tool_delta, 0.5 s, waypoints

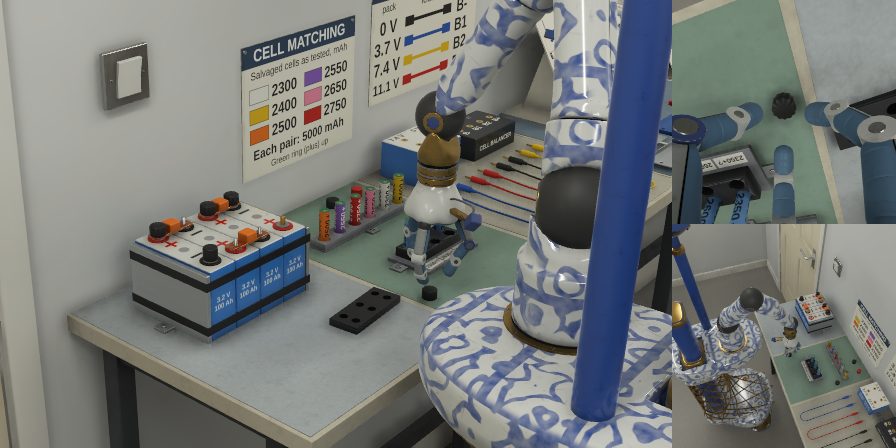R 164 801 1550, 0 100 0, -100 0 -6, 40, tips 0 -28 146, 24 14 147, -24 14 147. Base. Camera 853, 1 43 91, 100 -2 0

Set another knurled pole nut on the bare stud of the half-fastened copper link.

R501499521500500500495t500501500i498499499m504498499 B500500500
